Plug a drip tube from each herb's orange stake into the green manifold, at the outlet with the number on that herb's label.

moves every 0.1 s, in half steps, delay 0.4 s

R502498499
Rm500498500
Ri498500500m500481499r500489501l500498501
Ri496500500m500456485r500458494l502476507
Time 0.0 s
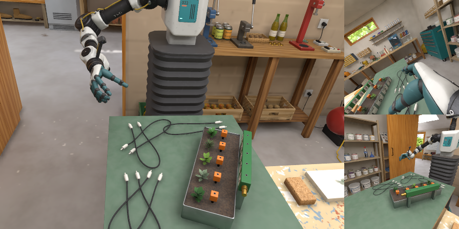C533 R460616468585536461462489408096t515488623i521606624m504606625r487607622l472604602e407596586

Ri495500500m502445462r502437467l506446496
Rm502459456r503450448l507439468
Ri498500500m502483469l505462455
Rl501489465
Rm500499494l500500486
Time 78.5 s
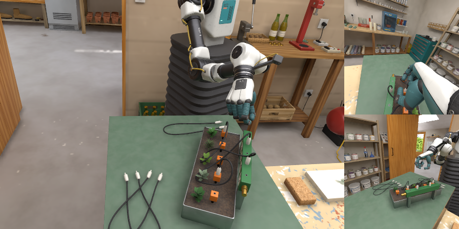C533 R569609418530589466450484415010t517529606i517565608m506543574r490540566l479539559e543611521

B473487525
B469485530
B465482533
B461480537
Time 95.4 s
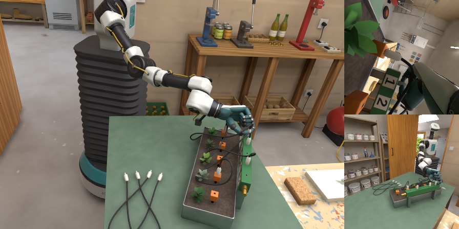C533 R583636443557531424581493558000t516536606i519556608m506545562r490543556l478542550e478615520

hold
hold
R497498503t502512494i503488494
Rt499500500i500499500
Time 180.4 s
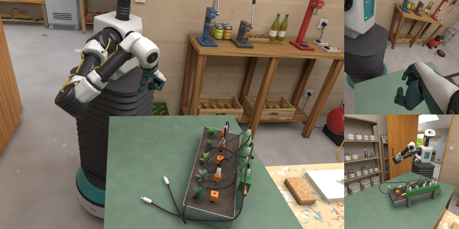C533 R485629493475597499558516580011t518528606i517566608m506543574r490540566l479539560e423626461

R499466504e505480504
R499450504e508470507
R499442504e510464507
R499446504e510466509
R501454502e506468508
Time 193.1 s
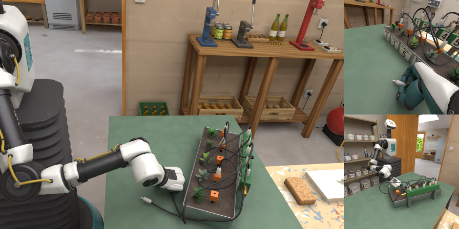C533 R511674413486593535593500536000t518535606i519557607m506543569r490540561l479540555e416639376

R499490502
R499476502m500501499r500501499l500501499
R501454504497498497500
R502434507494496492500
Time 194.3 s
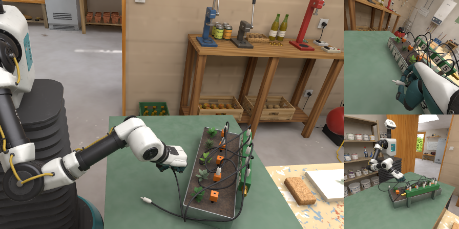C533 R514657417504599515585488551001t518535606i520557607m507545562r490542556l478542551e419639378

R541456518473474463500
R538460519473472463500
R531468522471474463500t502510494i500490494r500501500
R525474522470476460500t502510495i500490495
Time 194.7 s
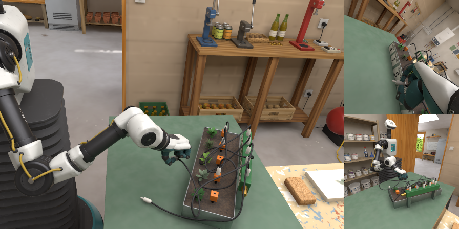C533 R521650419528596498570481568001t518535606i520557607m507545562r490542556l478542551e422642387

R527472522468480460500t502509495i501491495
R534464518468482460500
R546454515468482460500
R555450512468482460500
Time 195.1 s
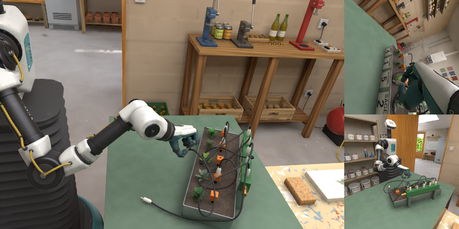C533 R529643423553584487551480584001t518535606i518556607m507545562r490543556l478542551e424644395

R561450511470484458500
R563458512470486458500
R557484510471488463500t501510495i502490495
R542518506477492471500t501513493i503488493
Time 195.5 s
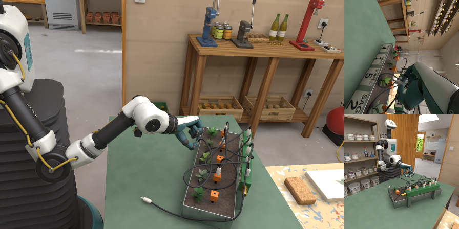C533 R539635425576562479536488593001t519535606i518557607m507545562r490543556l478542551e428645403

R524542503487494482500t501515492i503486491
R508542500495498490500t501517491i503484490
R499528502t501513494i503488493r500501499
R495512503t500509496i501491495l500500499
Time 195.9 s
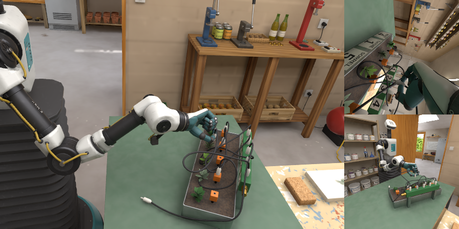C533 R551631427590537477526498597001t519535605i519556607m507545562r490543556l478542551e431644409

Rt500510495i502489494r500500499
hold
hold
hold
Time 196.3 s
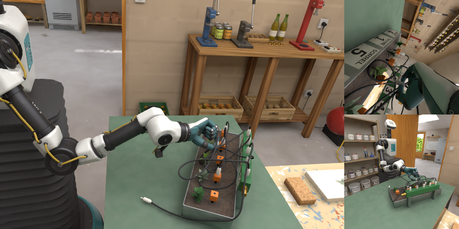C533 R553638427592533477525499597001t519535606i518557608m507545562r490544556l478542551e429645409

hold
hold
hold
hold
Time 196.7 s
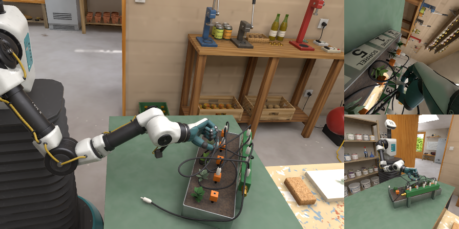C533 R553638427592533477525499597001t518535606i519557608m507545562r490543555l478542550e429645409

hold
hold
hold
hold
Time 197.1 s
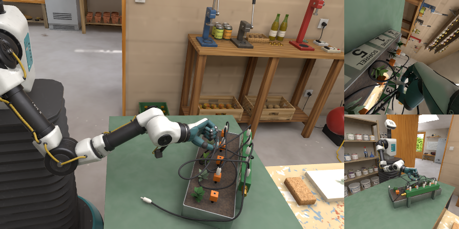C533 R553638427592533477525499597001t518535606i519557608m507545562r490543555l478542550e429645409

hold
hold
hold
hold
hold
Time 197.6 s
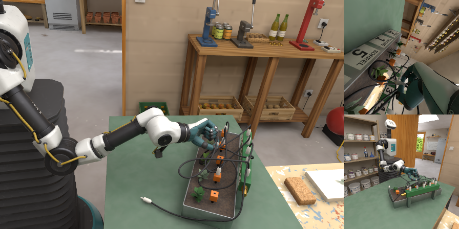C533 R553638427592533477525499597001t518535606i519557608m507545562r490543555l478542550e429645409

hold
R504500499
R509504496
R514506496
R514506496
R514506496
R512506495
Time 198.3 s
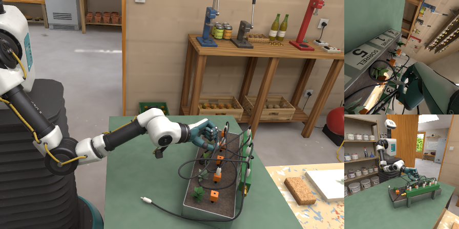C533 R554639426592533477525499597001t518535606i519557608m507545562r490543555l478542550e430645409

R507502496
R505500497
hold
R500496500
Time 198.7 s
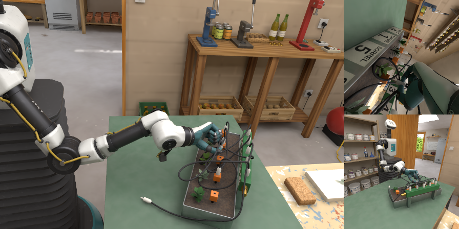C533 R557641425592533477525499597001t518535606i519557608m507545562r490543555l478542550e431644409

hold
hold
hold
hold
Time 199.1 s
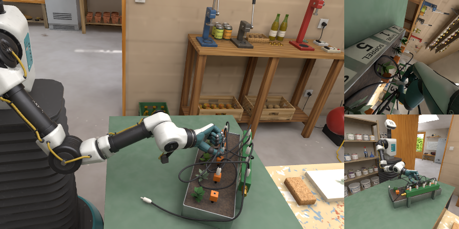C533 R558641425592533477525499597001t518535606i519557608m507545562r490543555l478542550e432643409

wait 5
R498502501504500509500
R499506502508500515500
R499508502507500512500
R499510502
R498508501504500501500
R498508501504500499500
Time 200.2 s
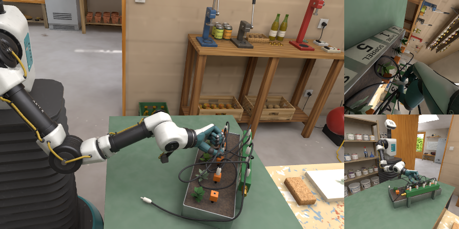C533 R558642425590538478525498597001t518535606i519557608m507545562r490543555l478542550e433642409

R498510501507500498500t502513494i503487493l501500501
R498512501507500498500t502515492i503485491
Rt503517490i504483489
R498510501t503519489i504481488
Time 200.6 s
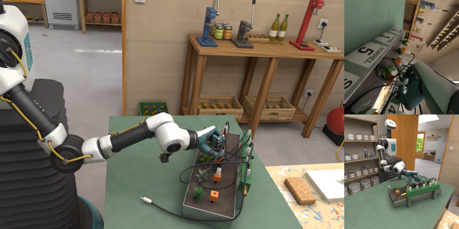C533 R558644425589540479525496597001t517535606i519556608m507545562r490543555l478542550e434642409

Rt504521487i505480486
Rt504522486i505479485
hold
hold
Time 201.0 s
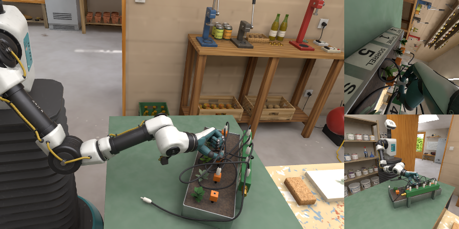C533 R558645425590540480525492597001t516535606i519556608m507545562r490543555l478542551e433643408

R496510501504500499500
R496514501507500498500
R499520502504500501500
R501524504500498506500
R500526508499500504500
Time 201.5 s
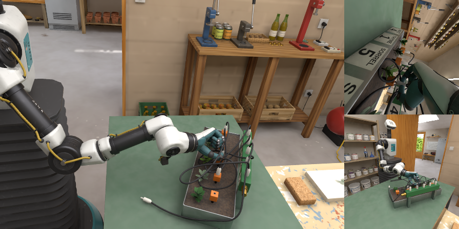C533 R558645425590540480525492597000t516535606i519556608m507545562r490543555l478542551e433643407

R496530507499500496500
R493532504504500493500
R494530498511500497500
R497526497508500502500
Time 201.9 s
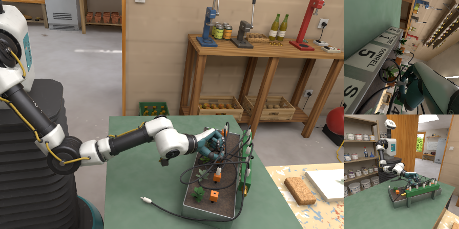C533 R558646425590540482525489596000t515536606i519556608m507545562r490543555l478542551e433642407

R500522500500500506500
R499518504
R499518504496500505500
hold
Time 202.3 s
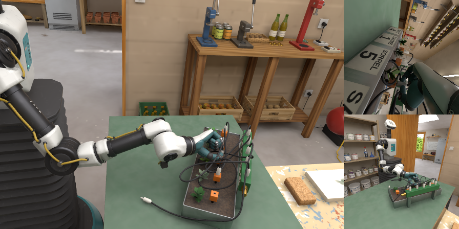C533 R558647425591536482524485596000t513536605i519556608m507545562r490543555l478542551e431644407

hold
hold
R499510504493500504500
R499504504484500506500
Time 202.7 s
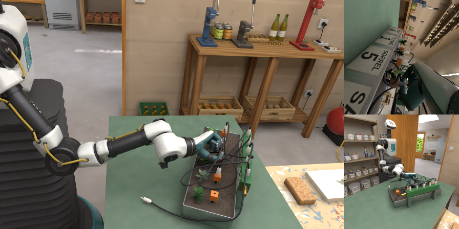C533 R558648425591538482525485596000t513536605i519556608m507545562r490543555l478542551e431643407

R501498504481500507500
R499494504484500506500
R499494504489500503500
hold
